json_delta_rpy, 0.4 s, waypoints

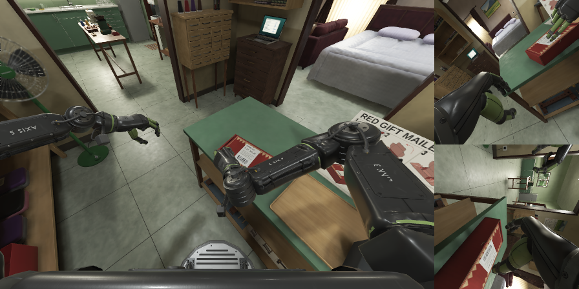R 422 -57 938, 60 -48 -64, 62 79 -1, 90, tips 15 -6 124, 24 99 125, 6 99 125, -10 40 66, -21 39 60. L 515 274 975, 17 -19 -97, -63 74 -25, 40, tips 15 -19 124, 24 -74 125, 6 -75 126, -10 -40 66, -22 -39 59. Base. Head 0 49. Camera 101 2 1405, 66 0 -75, 0 -100 0

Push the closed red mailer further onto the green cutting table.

{"right": {"position": {"x": -6.0, "y": 1.0, "z": -38.9}, "thumb": {"thumb_x": 0.1, "thumb_y": 0.1, "thumb_z": 0.0}, "index": {"index_x": 0.0, "index_y": 0.2, "index_z": 0.0}, "middle": {"middle_x": 0.0, "middle_y": 0.2, "middle_z": 0.0}, "ring": {"ring_x": 0.0, "ring_y": 0.0, "ring_z": -0.6}, "little": {"little_x": 0.1, "little_y": 0.2, "little_z": -0.4}}, "left": {"position": {"x": -0.1, "y": 0.8, "z": -0.1}, "thumb": {"thumb_x": 0.1, "thumb_y": 0.1, "thumb_z": -0.4}, "index": {"index_x": 0.0, "index_y": -0.1, "index_z": 0.0}, "middle": {"middle_x": -0.5, "middle_y": 0.0, "middle_z": 0.3}, "ring": {"ring_x": -0.1, "ring_y": -0.7, "ring_z": -0.8}, "little": {"little_x": 0.3, "little_y": -0.2, "little_z": -0.5}}, "base": {"forward": 0.0, "left": 0.1, "turn_left": 0.0}}
